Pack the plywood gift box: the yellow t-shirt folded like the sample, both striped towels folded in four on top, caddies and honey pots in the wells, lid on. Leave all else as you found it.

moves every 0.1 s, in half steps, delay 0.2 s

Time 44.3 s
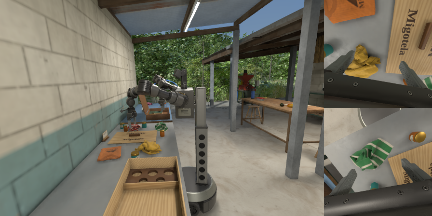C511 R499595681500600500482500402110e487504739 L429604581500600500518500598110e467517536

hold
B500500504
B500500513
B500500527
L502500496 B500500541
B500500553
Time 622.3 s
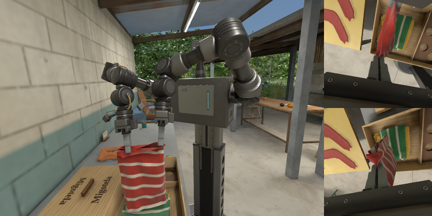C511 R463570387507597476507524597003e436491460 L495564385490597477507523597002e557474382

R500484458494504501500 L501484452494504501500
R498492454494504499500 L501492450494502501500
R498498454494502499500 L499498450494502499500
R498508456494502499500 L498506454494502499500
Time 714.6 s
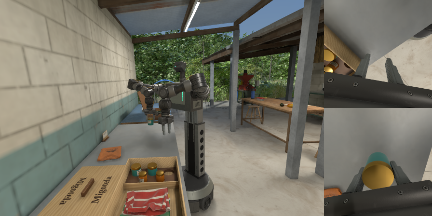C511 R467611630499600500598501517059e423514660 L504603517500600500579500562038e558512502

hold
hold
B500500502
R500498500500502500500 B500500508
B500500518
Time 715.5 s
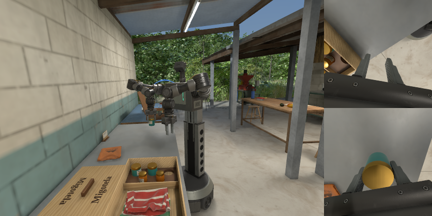C511 R470611622500600500597500524059e423514648 L514603513500600500574500567038e570512502

B500500564
B500500569
R502500498 L502500500 B500500573
B500500578
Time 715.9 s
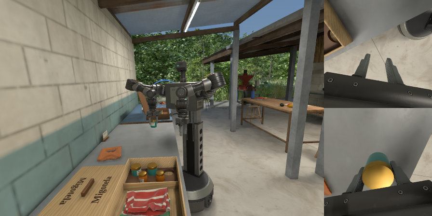C511 R477611606500600500591500542059e426514623 L540603506500600500561500579038e597512506

B500500582
B500500583
B500500584
L502498502 B500500583
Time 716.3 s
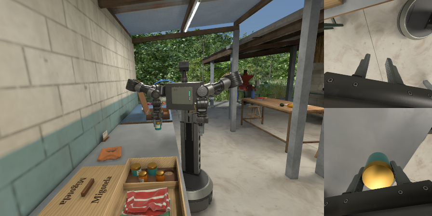C511 R490611587500600500579500562059e436514592 L574603505500600500540500591038e630512518

B500500582
B500500578
B500500574
B500500568
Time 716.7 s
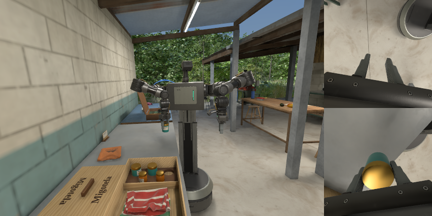C511 R507611571500600500562500579059e454514563 L608603512500600500518500598038e659512537

L498500500 B500500561
R498498502 B500500553
B500500546
B500500537
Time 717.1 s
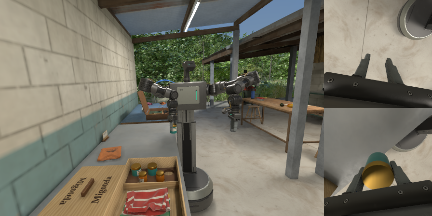C511 R523611562500600500546500589059e472514545 L633603522500600500499500600038e678512557

L498498500 B500500526
R498500500 L496498500 B500500516
R496500502 L494498497
B506500501
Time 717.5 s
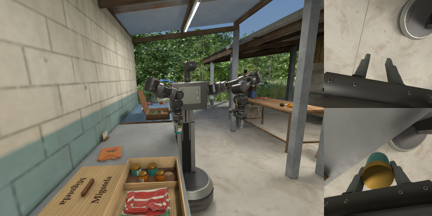C511 R530611559500600500539500592059e481514538 L644603529500600500491500600038e686512567

L498500500 B516500499
B528500500
B539500500
B549500500
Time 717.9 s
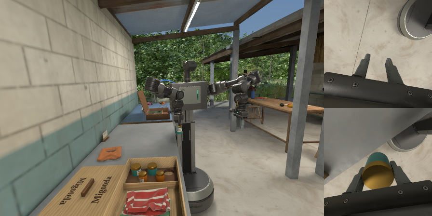C511 R530610555500600499539501592059e481514532 L644602524500600499491501600038e686512561

B557500500
B563500500
B566500499
R500500498 B568500499
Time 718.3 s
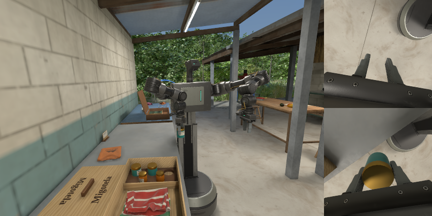C511 R532611534500600500539500592059e483514515 L646603504500600500491500600038e688512545

B568500500
B565500500
B560500500
B553500500
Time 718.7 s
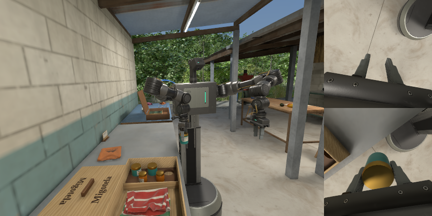C511 R535611502500600500539500592059e486514481 L648603471500600500491500600038e691512510

B545500500
B535500500
B524500500
B512500500
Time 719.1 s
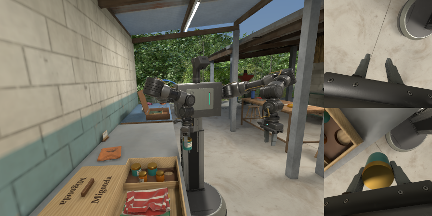C511 R536611482500600500539500592059e487514461 L650603452500600500491500600038e692512490

B506500494
B509500481
R498498504 B518499464
R497502494500502500500 L495502491 B527499448
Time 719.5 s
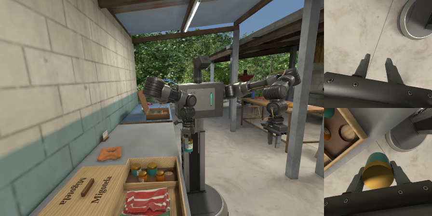C511 R535610480500600499541501591059e485514458 L648602447500600500493500600038e691512483

R495504489 B534498438
L493504491 B538498431
R496500502 L496500500 B538498430
B536498433
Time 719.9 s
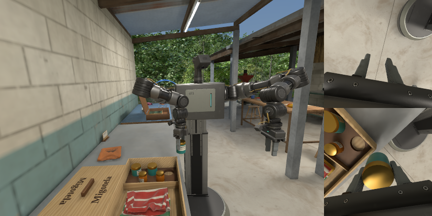C511 R519611473499600500556500583059e467514461 L625603421500600500510500599038e674512450

B531498441
R502498502 B524499454
B516499470
L506498503 B507500488
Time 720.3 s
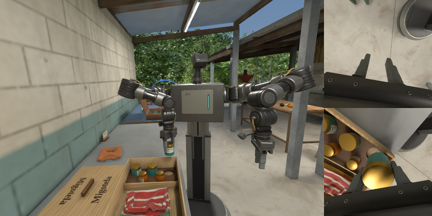C511 R503611470500600500570500571059e450514468 L597603400500600500527500596038e651512421

R508496503 L509496507
hold
hold
L498502498
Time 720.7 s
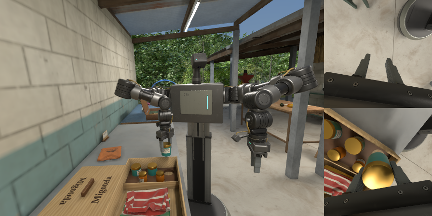C511 R502611470499600500571501570059e448514468 L595602399500600500529500596038e648512418

hold
R498500500
hold
hold
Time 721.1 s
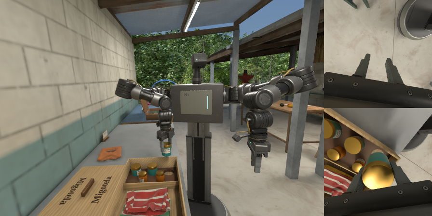C511 R501611470500600500571500570059e448514468 L594603398500600500529500596038e648512418

R503506494
R503516486
R506528480
R508536479
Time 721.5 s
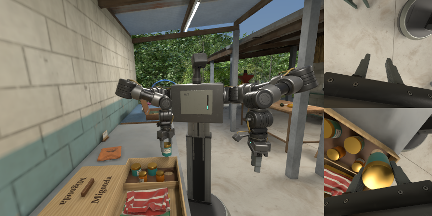C511 R502611469499600500571501570059e448514468 L595603399500600500529500596038e648512418

R508542483
R505548490500502498500
R500550498
R498552502
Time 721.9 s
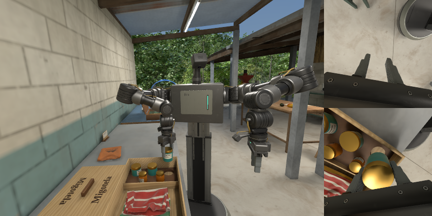C511 R503620465500600500572500570059e450523465 L595603398500600500529500596038e648512418

R498550502
R500550500
R502544500
R502538500
